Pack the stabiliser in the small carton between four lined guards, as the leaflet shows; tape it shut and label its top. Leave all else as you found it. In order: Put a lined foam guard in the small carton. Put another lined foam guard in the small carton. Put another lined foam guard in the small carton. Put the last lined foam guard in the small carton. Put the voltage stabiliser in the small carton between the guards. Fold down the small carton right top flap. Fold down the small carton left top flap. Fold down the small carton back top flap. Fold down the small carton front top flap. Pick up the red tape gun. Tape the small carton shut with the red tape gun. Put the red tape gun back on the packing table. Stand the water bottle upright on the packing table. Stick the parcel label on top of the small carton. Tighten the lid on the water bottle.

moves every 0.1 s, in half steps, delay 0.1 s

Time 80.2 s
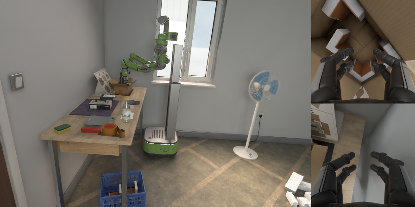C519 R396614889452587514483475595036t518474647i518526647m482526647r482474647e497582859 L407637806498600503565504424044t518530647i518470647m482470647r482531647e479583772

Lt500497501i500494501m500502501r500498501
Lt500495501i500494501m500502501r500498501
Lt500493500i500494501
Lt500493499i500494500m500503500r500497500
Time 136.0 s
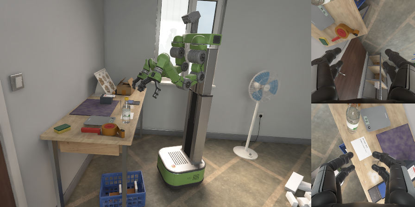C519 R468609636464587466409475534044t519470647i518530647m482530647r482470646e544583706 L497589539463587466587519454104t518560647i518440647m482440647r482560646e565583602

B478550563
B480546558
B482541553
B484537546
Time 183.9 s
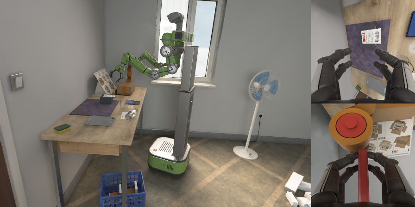C519 R419591853421561497495489401015t519484646i518516646m482515646r482484646e524578808 L403601695450587504587550493055t518536647i518465646m482465647r482536647e503582686

R500498462507500500500
R500498460507500500500t499526487i500467482m500466481r500533482
R500498460508500498500
R499496457508500498500
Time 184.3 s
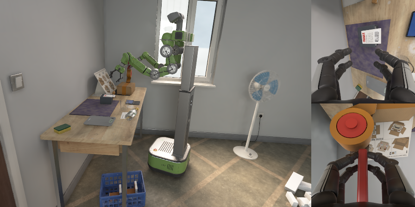C519 R418591845421561500495494400015t518484647i518515646m482515646r482484646e526581801 L403601695450587504587550493055t518536647i518465646m482465647r482536647e503582686

R498498451508500498500
R497498448510498499500
R497498448510498499500
R498498454510500499500
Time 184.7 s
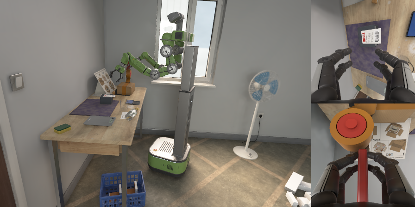C519 R417590836421561503495499400015t518484647i518515646m482515646r482484646e527582797 L403601694450587504587550493055t518536647i518465646m482465647r482536647e503582686

R499500471
hold
hold
hold
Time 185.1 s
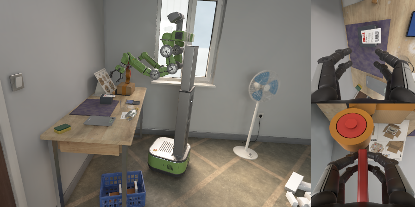C519 R417590830421561506495503400015t518484647i518515646m482515646r482484646e528584794 L403601694450587504587550493055t518536647i518465646m482465647r482536647e503582686

R502500482503500499500
R500498462506502499500
R498500451508502498500
R496498450510502499500
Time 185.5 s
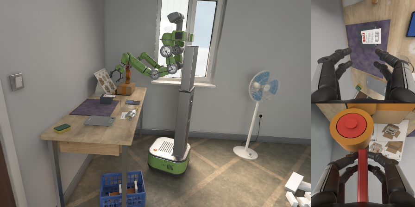C519 R417589826421561507494505400015t518484647i518515646m482515646r482484646e529584792 L403601695450587504587550493055t518536647i518465646m482465647r482536647e503582686

R497500448507500500500
R499500445507500500500
R498500432508500498500
R496502417508500498500
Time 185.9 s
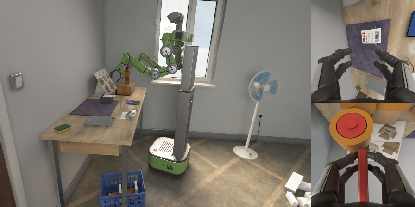C519 R416589816422561512494511401015t518484647i518515646m482515646r482484646e531585787 L403601694450587504587550493055t518536647i518465646m482465647r482536647e503582686

R494502409508498498500
R494504404510498499500
R494504404510500499500
R493506406508500498500
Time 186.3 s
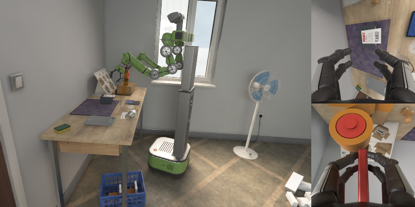C519 R414589795422560516494518402015t518484647i518515646m482515646r482484646e532587779 L403601694450587504587550493055t518536647i518465646m482465647r482536647e503582686

R494506416508500498500
R495506426506500499500
R496506436506498499500
R496504443507498500500
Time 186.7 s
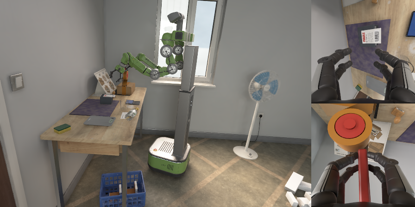C519 R413589780422560520493524403015t518484647i518515646m482516647r482484646e531586774 L403601694450587504587550493055t518536647i518465646m482465647r482536647e503582687

R497506448510500499500
R498496451512500500500
R502498452517500499500
R501500453524500499500
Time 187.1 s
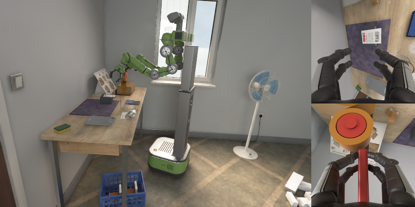C519 R412591768423559525494532405015t518484646i518516646m482516646r482484646e528586769 L403601694451587504587550493055t518536647i518465646m482465647r482536647e503582686

R501504453527498498500
R499504452527498498500
R500508455527500498500
R500512462524500499500
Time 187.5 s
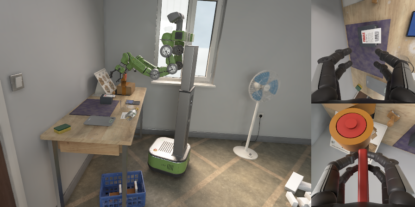C519 R411592758424555535495549413015t518484646i518516646m482516646r482484646e526585762 L403601694450587504587550494055t518536647i518465646m482465647r482536647e503582686

R502508478514500500500
R504500493506500502500
hold
hold
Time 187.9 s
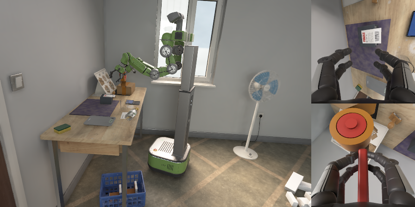C519 R411594754424552540495556418015t518484646i518516646m482516646r482484646e525585761 L403601694451587504587550494055t518536647i518465646m482465647r482536647e503582686

hold
hold
R503498502
R504498505
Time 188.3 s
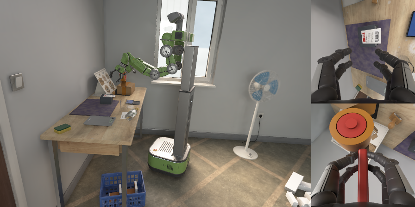C519 R411594754424551540495556418015t518484646i518516646m482516646r482484646e525585761 L403601694451587504587550494055t518536647i518465646m482465647r482536647e503582686

R504498505
hold
hold
R503506488510500499500
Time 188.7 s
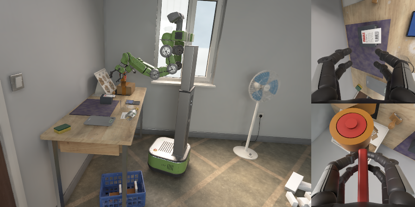C519 R411594755424551540495556418015t518484646i518516646m482516646r482484646e525586761 L403601694451587504587550494055t518536647i518465646m482465647r482536647e503582686

R501518472520500498500
R502524463523500498500
R501522465523500498500
R501524468522500499500
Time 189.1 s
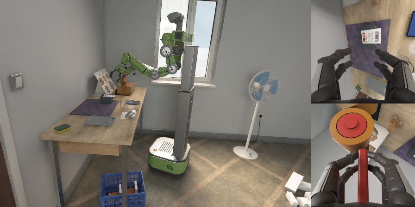C519 R410599749425547546496566425015t518484646i518516646m482515646r482484646e524586758 L403601694451587504587550494055t518536647i518465646m482465647r482536647e503582686

R503526473522498499500
R504528479520498498500
R503528483520500498500
R503528488522500499500
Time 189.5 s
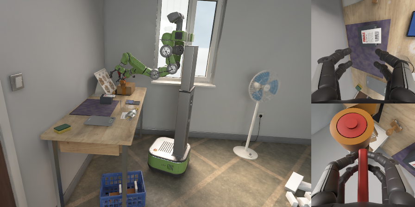C519 R410606743425541553497577436015t518485646i518516646m482515646r482484646e522586752 L403601694451587504587550493055t518536647i518465646m482465647r482536647e503582687

R502526489526500500500
R503520495532500499500
R504516500537500497500
R505514503535498496500
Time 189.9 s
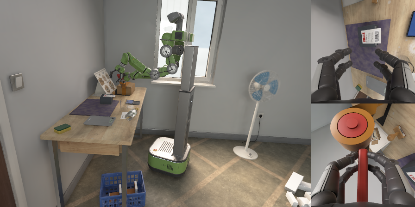C519 R410610742426531559497587451015t518485646i518516646m482515646r482484646e520586750 L403601694451587504587550494055t518536647i518465646m482465647r482536647e503582687

R505512508532498499500t500524487i499466481m499468482r499534480
R504518512t500525487i499467483m499470484r499536480
R505524515506500499500i499468484m499472486r499537479
R504522519498502499500
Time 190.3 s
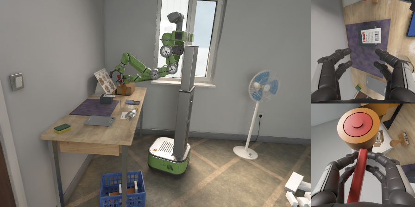C519 R410614742425524562499593463016t519484647i518516644m482512644r482480647e519587748 L403601694451587504587550494055t518536647i518465646m482465647r482536647e503582686

R505516522496500500500
R505502529490500501500
R507484538483500501500m499473487r499538478
R507472542480500502500
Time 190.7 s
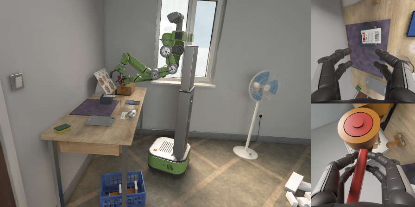C519 R410616746425529560498589455016t519484647i518516644m482512644r482480647e521588750 L403601694451587504587550494055t518536647i518465646m482465647r482536647e503582687

R507472542480500502500
R507470542480500502500
R507472542478500501500
R505476536483500501500
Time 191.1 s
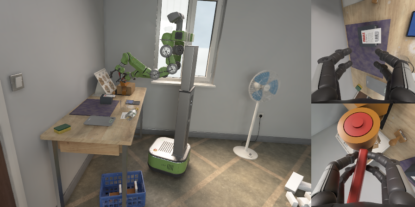C519 R411610754425541552497577436016t519485647i518516644m482512644r482480647e526589758 L403601694451587504587550494055t518536647i518465646m482465647r482536647e503582687

R507480530487500501500i500468485m500474487r500538477
R506488520
R504494512502500501500
hold
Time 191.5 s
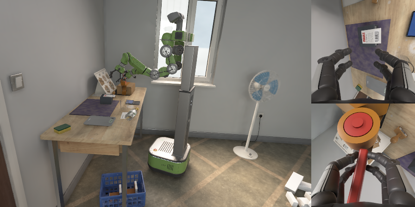C519 R411608757424544548496571430016t519485647i518516644m482512644r482480647e527590761 L403601694451587504587550494055t518536647i518465646m482465647r482536647e503582687

hold
R501494487496500500500 L503500502497506501500t500494500i500505500m500506500r500494500
R500490469486500500500t499526486i500468486m500474488 L503502502492514502500t500488500i500511500m500511500r500489500
R501470465477500502500i500469486r500539476 L503504502487522501500t500488500i500512500m500512500r500488500
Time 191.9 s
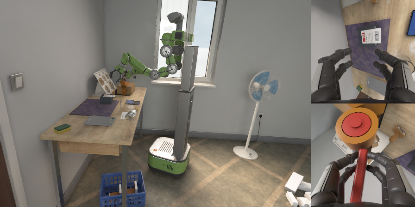C519 R411608754425547546496567426016t519485647i518516645m482514645r482483646e527589760 L403602694450587504586550488045t518530647i518469646m482469647r482531647e503582687

R502452475475500503500i500468485m500470486r500537478 L503506499485526502500t500496499i500505499m500505499r500495499
R503424499475500503500t500524487i500466483m500469484r500536478 L504506498482532503500t500489496i500516496m500517495r500483495
R507406526477500502500 L504508500480534502500t500498500i500503500m500503500r500497500
R516398546478500501500 L503508502480536502500t500493499i500509498m500510498r500491498
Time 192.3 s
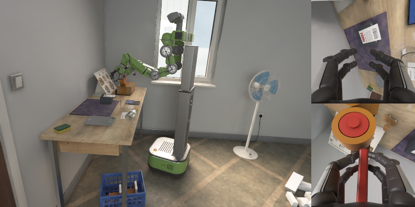C519 R411594753424553537495551414016t519486646i518518646m482516647r482484646e526585761 L403604694450587504580548464020t518519645i518482644m482483644r482518644e503584686

R529410559478504498500 L503508502480536502500t500503502i500496502m500495502r500504502
R552436575475510494500 L504510500477536502500
R572464593474518488500i500465482m500467483r500535479 L503510499477536502500i500495502
R583486604475520484500 L503508499480536502500
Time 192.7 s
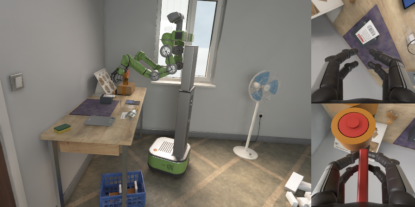C519 R418582765427561531492537407015t519486646i518518646m482516647r482484645e527582766 L403606694450587504568542440025t518521647i518480646m482480646r482520646e504585686

R583494609476522485500 L503508499480536502500
R572500614476524485500 L504508500482532503500
R558504617477526483500 L503506499485526502500
R551508622480528483500 L502504501487520501500
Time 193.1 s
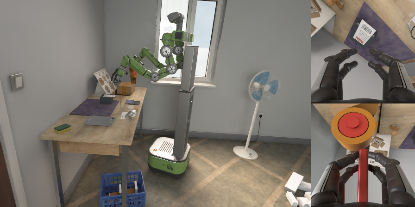C519 R435582791440575528478519404015t519486646i518517646m482516647r482484645e536580776 L403608694450587504548532419027t518522647i518478647m482478646r482521646e504587686

R551510625480528483500 L502504501492514502500
R560510626480528483500 L502502501496508500500
R570510622480526483500
R578512616482526484500
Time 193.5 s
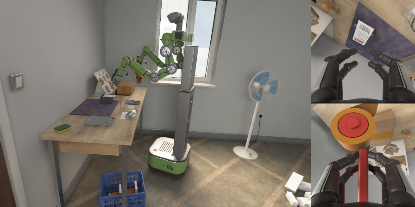C519 R447585817455585526462508408015t519486646i518517646m482516647r482484645e537575784 L403609694451587504542528414027t518522647i518478647m482478646r482521646e504588686

R583512612485526486500
R586512607490526486500 L504498498
R590512602494526487500
R595514598496526488500
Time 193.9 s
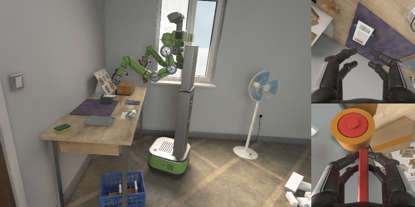C519 R463588838466591524448503415015t519486646i518517646m482516647r482484645e540572788 L403609694451587504543528414027t518522647i518478647m482478646r482521646e504588686

R601514592496524488500
R606514586496524488500
R612516578494526487500
R616518571492526486500
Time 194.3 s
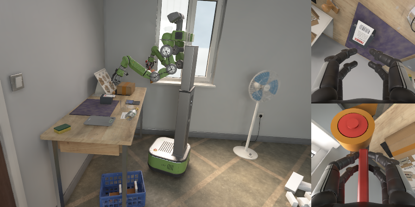C519 R484592857477594526434504425015t519486646i518517646m482516647r482484645e544572792 L403609694451587504543528414027t518522647i518478647m482478646r482521646e504588686

R618520568492526486500
R615524565491528480500
R610528565489530476500
R602526560489528476500
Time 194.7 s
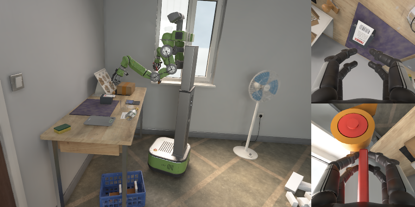C519 R509597871492597522421507439015t519486646i518517646m482516647r482484645e548571797 L403609694451587504543528414027t518522647i518478647m482478646r482521646e504588686

R592524553489524479500
R571520540492518483500
R551512525496514488500
R525504509
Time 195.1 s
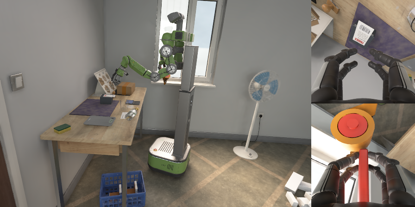C519 R526603882507599514414513451015t519486646i518517646m482516647r482484645e549569805 L403609694451587504543528414027t518522647i518478647m482478646r482521646e504588686

R509498501500502496500
Re491522518
R499496497499500497500
R499496497
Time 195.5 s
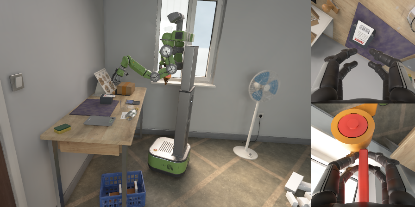C519 R529603883509599514413515453015t519486646i518517646m482516647r482484645e549569807 L403609694451587504543528414027t518522647i518478647m482478646r482521646e504588686

R501496498497500498500
R502496497
Re495526511
hold
